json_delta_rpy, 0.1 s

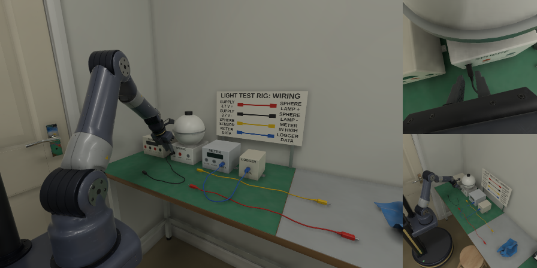R 606 184 82, 49 2 -87, 3 -100 0, 25. Base. Camera -133 -486 412, 82 51 -24, 53 -85 -2

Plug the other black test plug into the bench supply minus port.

{"arm": {"position": {"x": -8.9, "y": 0.3, "z": 4.8}, "rotation": {"roll": -0.1, "pitch": 0.0, "yaw": 3.9}}}
